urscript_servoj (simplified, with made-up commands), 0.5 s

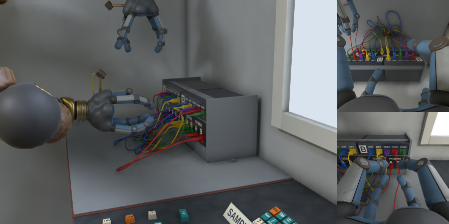R joints 23 59 -117 117 -34 -90 -128, 646 130 962, 97 23 -11, 9 -71 -70, 38, tips 0 -29 179, 28 0 179, 0 29 179, -28 0 179. L joints -42 93 77 108 -97 -100 -99, 642 346 1143, 0 1 -100, -84 54 0, 99, tips 0 59 179, 144 0 159, 0 -59 179, -146 0 157. Torso joints 340. Base. Camera 635 -922 1209, 7 97 -23, 100 -8 -3
right: servoj([0.3936, 1.0281, -2.0457, 2.0365, -0.5908, -1.5710, -2.2253])
right: rq_move(205)
right: set_thumb([0.000, -0.029, 0.179])
right: set_index([0.028, 0.000, 0.179])
right: set_middle([0.000, 0.029, 0.179])
right: set_ring([-0.028, 0.000, 0.179])
left: servoj([-0.7355, 1.6184, 1.3523, 1.8844, -1.6877, -1.7449, -1.7304])
left: rq_move(126)
left: set_thumb([0.000, 0.059, 0.179])
left: set_index([0.144, 0.000, 0.159])
left: set_middle([0.000, -0.059, 0.179])
left: set_ring([-0.146, 0.000, 0.157])
set_torso([0.340])
set_base([0.000, 0.000, 0.0000])

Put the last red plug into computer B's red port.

right: servoj([0.2686, 1.0229, -2.0401, 2.1385, -0.6194, -1.6259, -2.2957])
right: rq_move(151)
right: set_thumb([0.000, -0.049, 0.179])
right: set_index([0.049, 0.000, 0.179])
right: set_middle([0.000, 0.049, 0.179])
right: set_ring([-0.050, 0.000, 0.179])
left: servoj([-0.7362, 1.6179, 1.3521, 1.8837, -1.6873, -1.7445, -1.7288])
left: set_thumb([0.000, 0.060, 0.179])
left: set_index([0.146, 0.000, 0.158])
set_base([0.000, 0.000, -0.0001])
